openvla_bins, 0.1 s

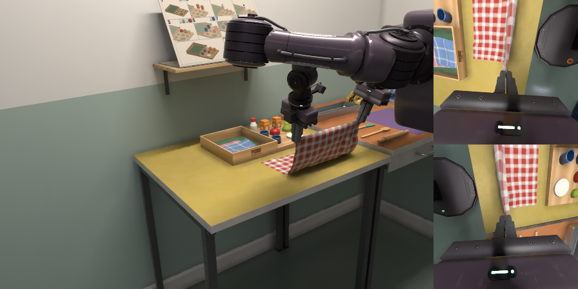R 513 -92 1261, -18 87 47, -52 -49 70, 2. L 249 -19 1117, 5 80 59, 52 49 -70, 2. Base. Camera 539, -6 -93 -35

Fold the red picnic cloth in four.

131 133 126 125 129 126 13 130 134 126 125 129 126 13 128 128 128
